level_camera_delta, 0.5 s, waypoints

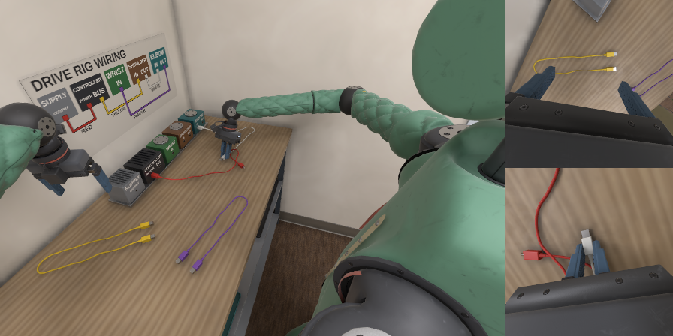R -127 650 879, -19 94 -29, -83 0 56, 15. L -439 433 440, -2 98 17, 100 0 9, 110. Base. Camera 1485, 0 64 77, 100 0 0

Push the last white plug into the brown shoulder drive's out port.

R495479506500502500485 L500500500
